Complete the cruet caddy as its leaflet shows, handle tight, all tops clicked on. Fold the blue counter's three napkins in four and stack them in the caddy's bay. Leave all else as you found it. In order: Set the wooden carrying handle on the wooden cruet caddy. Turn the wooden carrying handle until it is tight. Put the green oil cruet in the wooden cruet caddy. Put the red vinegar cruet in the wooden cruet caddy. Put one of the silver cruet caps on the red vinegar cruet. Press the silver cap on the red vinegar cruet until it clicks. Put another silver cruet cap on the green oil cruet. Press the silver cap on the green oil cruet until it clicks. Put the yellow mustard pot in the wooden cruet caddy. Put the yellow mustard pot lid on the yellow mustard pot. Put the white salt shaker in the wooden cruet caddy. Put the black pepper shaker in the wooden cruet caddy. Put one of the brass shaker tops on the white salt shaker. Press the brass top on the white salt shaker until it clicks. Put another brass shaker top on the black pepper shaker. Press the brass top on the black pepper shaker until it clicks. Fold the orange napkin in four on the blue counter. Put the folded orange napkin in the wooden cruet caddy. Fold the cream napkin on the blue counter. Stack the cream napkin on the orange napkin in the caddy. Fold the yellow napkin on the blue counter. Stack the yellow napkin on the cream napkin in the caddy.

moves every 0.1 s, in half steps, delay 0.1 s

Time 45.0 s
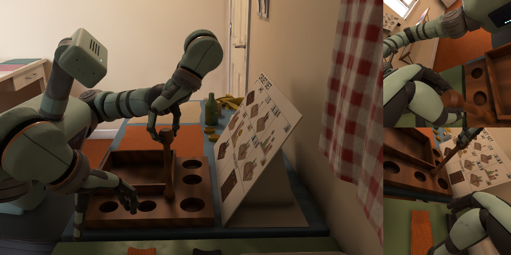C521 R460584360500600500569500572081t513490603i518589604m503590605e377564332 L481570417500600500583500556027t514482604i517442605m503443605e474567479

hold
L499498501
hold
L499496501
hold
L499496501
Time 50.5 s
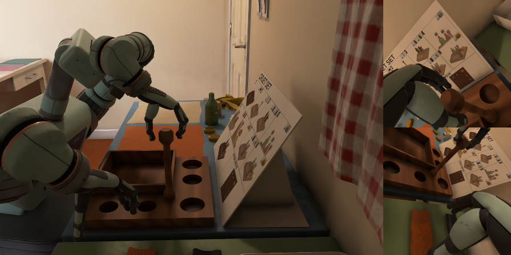C521 R460584360500600500569500572081t513490603i518589604m503590605e377564332 L482570416500600500402500479043t513489605i517432606m503434605e458533487

Li500505500m500505500
Lt500496500i500506500m500505500
Lt500496500i501506500m500505500
Lt500496500i501506500m500505500
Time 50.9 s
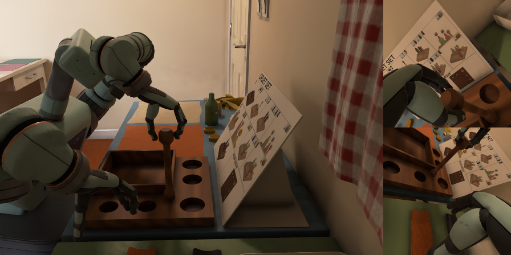C521 R460584360500600500569500572081t513490603i518589604m503590605e377564332 L482570416500600500402500479033t513485605i517438606m503439605e458533487

Lt500495500i500504500m500505500
Lt500496499i500504499m500501499
Lt500488497i499509497m500503498
Lt501480495i499514496m500506498
Lt501478494i499515496m500507498
Li500516496m501508498
hold
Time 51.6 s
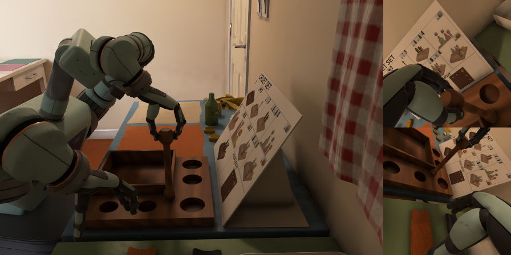C521 R460584360500600500569500572081t513490603i518589604m503590605e377564332 L482570416500600500402500479027t513481604i518441605m503442605e458533487

hold
hold
L497496503
hold
L497498503
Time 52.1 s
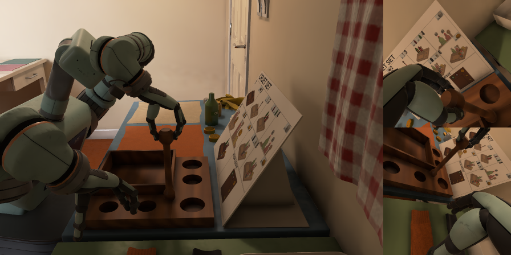C521 R460584360500600500569500572081t513490603i518589604m503590605e377564332 L482570417500600500402500479027t513481605i519442606m504442605e458533487

hold
L497498503
L497500503500506500500t502478493i498515495
L497498503500516500500e524518507
L497498503500528500500
L497498503500540500500
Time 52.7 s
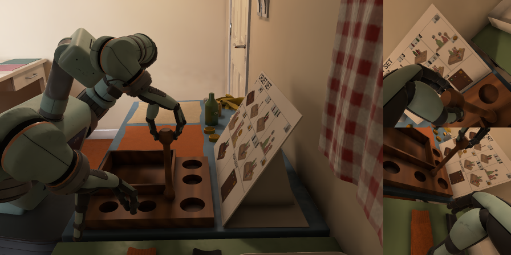C521 R460584360500600500569500572081t513490603i518589604m503590605e377564332 L482570417500600500400500491027t514481604i518442605m504442605e462535489

L497498503500548500500
L497498503500550500500
L497498503499550501500
L497498503499550501500e544558524
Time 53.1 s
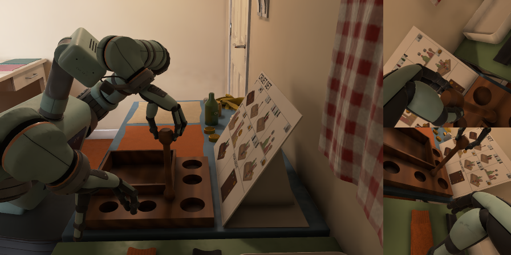C521 R460584360500600500569500572081t513490603i518589604m503590605e377564332 L482570417500600500404500528027t514481604i518441605m504442605e470543496

L499498504500550500500
L497498503500550500500
L497498503500550500500
L497498503500550500500
